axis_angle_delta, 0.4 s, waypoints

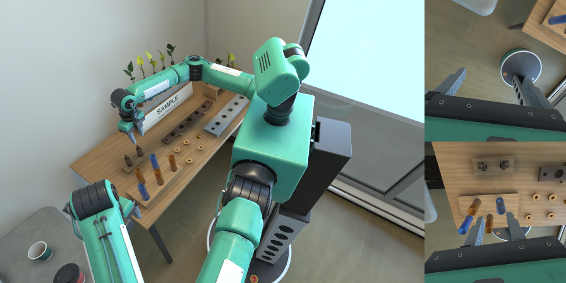R 614 34 1122, 0 0 -100, -12 -99 0, 42. L 365 434 1221, 0 0 -100, 0 -100 0, 110. Base. Camera 66 548 1852, 23 -62 -75, -94 -35 0

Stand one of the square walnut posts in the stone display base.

right position: 9.4 1.3 -12.1; rotation: 0.03 -0.13 -0.99 5.9; gripper: 4.1
left position: 0.0 0.0 0.0; rotation: 0.36 -0.93 -0.06 0.1
base: 0.0 0.0 0.0
